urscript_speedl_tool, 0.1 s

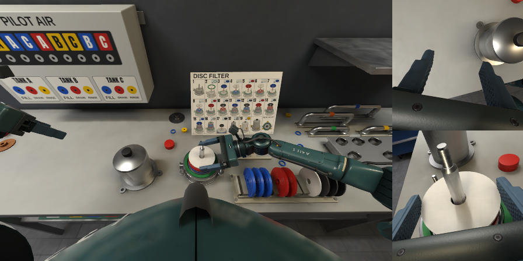R 25 459 301, -94 35 0, 0 -1 100, 97. L -398 289 270, 18 91 38, 91 0 -42, 61. Base. Head 0 47. Camera 560, 0 73 68, 100 0 0

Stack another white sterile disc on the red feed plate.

speedl(in_tool([-0.014, 0.000, 0.003, 0.00, 0.00, 0.00]), a=5) # right
rq_move(4) # right
speedl(in_tool([0.000, 0.000, 0.000, 0.00, 0.00, 0.00]), a=5) # left
rq_move(115) # left
set_base([0.000, 0.000, 0.00])
set_head([0.00, 0.00])
